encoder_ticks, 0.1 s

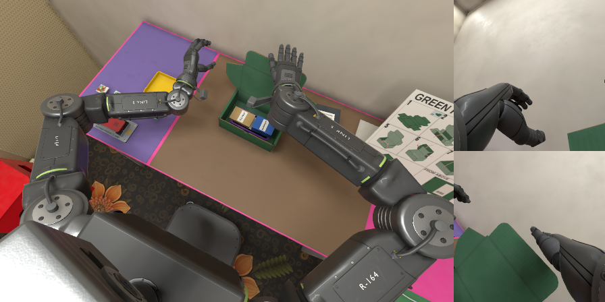R joints 103 32 -101 104 36 -57 81, 623 -25 1061, 45 12 -88, 85 23 47, 23, tips 47 87 62, 22 120 82, 3 125 90, -14 119 85, -33 104 71. L joints 63 52 -83 105 -36 -62 144, 655 214 1010, 90 -28 -34, -44 -53 -72, 50, tips 12 -8 105, 17 -71 106, 3 -70 105, -11 -71 102, -23 -72 92. Torso joints 682. Base. Camera 208 -53 1556, 29 12 -95, 44 -90 2
3224,2407,901,3235,2457,1404,2965,23,47,87,62,22,120,82,3,125,90,-14,119,85,-33,104,71,2767,2642,1106,3244,1641,1347,3682,50,12,-8,105,17,-71,106,3,-70,105,-11,-71,102,-23,-72,92,682,0,0,2048

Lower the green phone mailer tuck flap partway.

3211,2407,884,3240,2428,1410,2989,24,47,87,62,22,121,81,3,129,85,-15,121,82,-34,105,70,2767,2642,1106,3244,1641,1347,3682,50,12,-8,105,17,-71,106,3,-71,105,-11,-71,102,-23,-72,92,682,0,0,2048
